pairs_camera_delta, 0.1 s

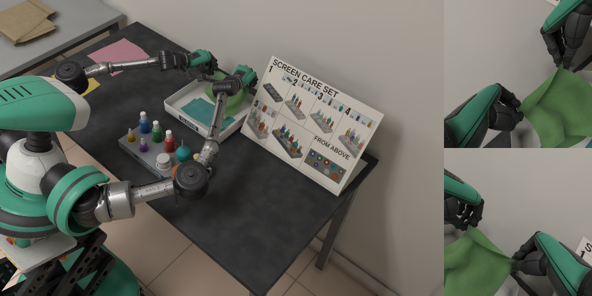R 77 -236 1543, 21 27 94, 40 -90 17, 0, tips 13 40 126, 21 51 126, 4 48 126, -12 47 121, -28 49 109. L -37 -294 1633, 40 40 83, -71 70 1, 0, tips 15 -45 123, 21 -57 126, 4 -52 124, -13 -49 122, -28 -52 109. Base. Camera 1124, 1 -66 -75

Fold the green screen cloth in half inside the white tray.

R: position x=+5 y=+2 z=+12 rotation rx=+1.0 ry=+0.4 rz=-0.3 thumb thumb_x=+4 thumb_y=+21 thumb_z=-7 index index_x=-1 index_y=-13 index_z=-5 middle middle_x=+0 middle_y=-5 middle_z=-3 ring ring_x=+0 ring_y=+0 ring_z=+0 | L: position x=+6 y=+1 z=+14 rotation rx=+0.7 ry=+0.2 rz=-0.5 thumb thumb_x=+2 thumb_y=-8 thumb_z=-3 index index_x=-1 index_y=+9 index_z=-3 middle middle_x=+0 middle_y=+1 middle_z=+0 ring ring_x=+0 ring_y=+0 ring_z=+0 little little_x=+0 little_y=+0 little_z=+0 | base forward=+0 left=+0 turn_left=+0.0
